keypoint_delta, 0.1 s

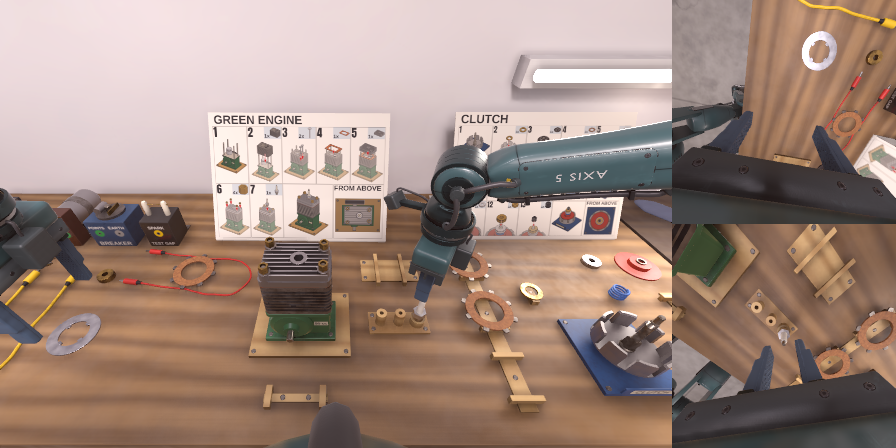R 149 394 313, 0 100 1, 52 -1 86, 31. L -362 322 230, 0 100 0, 1 0 100, 84. Base. Head 0 40. Camera 507, 0 64 77, 100 0 0

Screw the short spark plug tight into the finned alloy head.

R503504500501500499500500500 B500500500 E499500
